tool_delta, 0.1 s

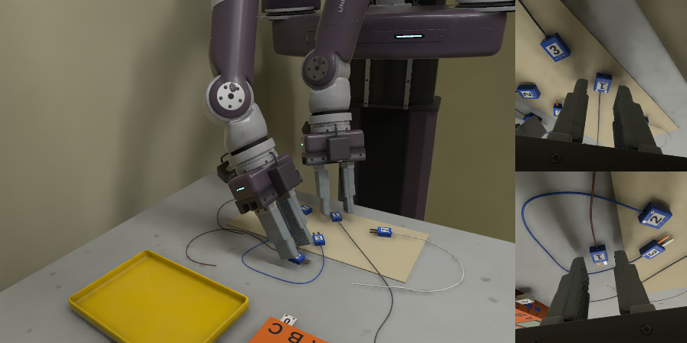R 33 328 476, 37 88 -29, 62 0 79, 29. L 111 328 577, 4 94 -33, 100 -1 9, 29. Camera 356, -2 41 91, 100 6 0

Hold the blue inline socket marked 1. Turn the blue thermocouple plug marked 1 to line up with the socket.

R502500502499500499494 L501501503500500500494
